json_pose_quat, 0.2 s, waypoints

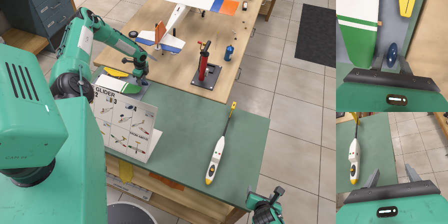R 691 3 117, 39 59 -71, 83 -55 -1, 75. L 309 783 22, 0 0 -100, 56 83 0, 46. Base. Camera 275 -209 1065, 11 57 -81, 98 -19 0
{"right": {"position": [0.691, 0.003, 0.117], "rotation": [0.185, -0.815, -0.435, -0.337], "gripper": 0.075}, "left": {"position": [0.309, 0.783, 0.022], "rotation": [0.001, -0.291, -0.957, -0.001], "gripper": 0.046}, "base": [0.000, 0.000, 0.000]}

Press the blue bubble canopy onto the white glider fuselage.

{"right": {"rotation": [0.185, -0.815, -0.435, -0.336]}, "left": {"gripper": 0.020}}
